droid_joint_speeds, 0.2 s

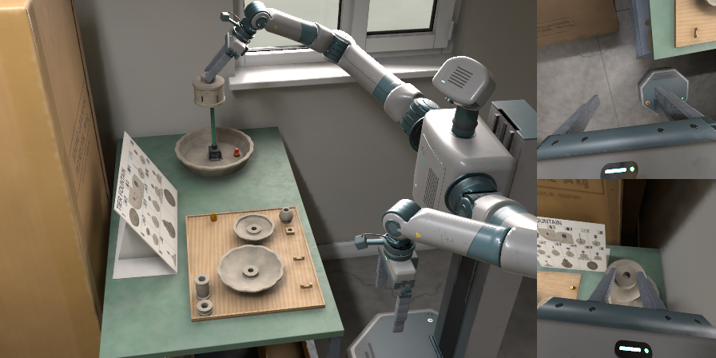R joints 114 65 -86 84 -97 80 22, 721 -543 404, 64 -3 -77, -5 -100 0, 50. L joints 0 116 11 139 116 -77 49, 346 391 234, 0 0 -100, 0 -100 0, 128. Torso joints 643. Base. Camera 757 1366 1321, -10 -81 -58, -99 12 0

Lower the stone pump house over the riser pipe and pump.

[0.03, 0.03, 0.02, -0.22, -0.12, 0.07, -0.02, 0.69, 0.00, 0.00, 0.00, 0.00, 0.00, 0.00, 0.00, 0.00, 0.000, 0.000, 0.000, 0.00]
